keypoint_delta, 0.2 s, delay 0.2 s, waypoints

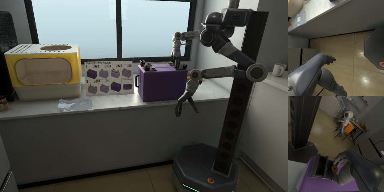R 280 427 1558, -1 100 0, -10 0 -100, 28, tips 15 25 125, 23 68 125, 6 69 126, -10 40 66, -21 39 60. L 284 579 1050, 25 86 -44, 80 -44 -41, 96, tips 15 12 123, 21 -106 124, 4 -106 125, -13 -107 122, -28 -104 102. Base. Camera 1392, 1 41 91, 100 -3 0

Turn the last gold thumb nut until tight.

R500503499497500479501499523t501510499i500494500m500494500r500500500l499501499 L500500500499500500499500500 B500500500
